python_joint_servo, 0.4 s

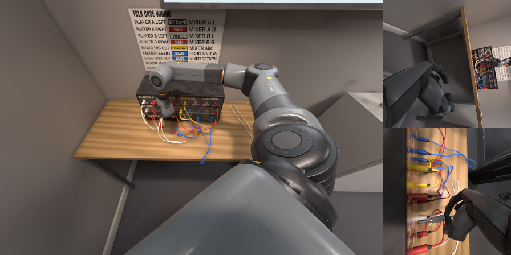R joints 61 63 -63 87 -92 78 20, 590 -193 960, 61 23 -76, -76 -12 -65, 0, tips 15 36 108, 24 50 109, 6 45 64, -14 43 57. L joints -49 35 -40 78 -9 63 118, 84 144 738, 21 -96 20, -87 -9 49, 12, tips 17 -26 108, 26 -66 109, 6 -44 75, -13 -40 67. Torso joints 694. Base. Head -35 52. Camera 111 -43 1442, 50 -36 -79, -58 -82 0
right.servo_j([1.060, 1.102, -1.099, 1.510, -1.599, 1.366, 0.357])
right.gripper.move(0.000)
right.move_thumb(0.015, 0.036, 0.108)
right.move_index(0.024, 0.050, 0.109)
right.move_middle(0.006, 0.045, 0.064)
right.move_ring(-0.014, 0.043, 0.057)
left.servo_j([-0.854, 0.607, -0.699, 1.357, -0.153, 1.097, 2.056])
left.gripper.move(0.012)
left.move_thumb(0.017, -0.026, 0.108)
left.move_index(0.026, -0.066, 0.109)
left.move_middle(0.006, -0.044, 0.075)
left.move_ring(-0.013, -0.040, 0.067)
torso.move(0.694)
base.move(0.000, 0.000, 0.000)
head.move(-0.616, 0.909)

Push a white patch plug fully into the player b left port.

right.servo_j([1.060, 1.104, -1.100, 1.521, -1.600, 1.367, 0.366])
right.move_thumb(0.018, 0.042, 0.105)
right.move_index(0.024, 0.044, 0.105)
right.move_ring(-0.013, 0.043, 0.057)
left.move_thumb(0.017, -0.026, 0.107)
left.move_index(0.026, -0.067, 0.109)
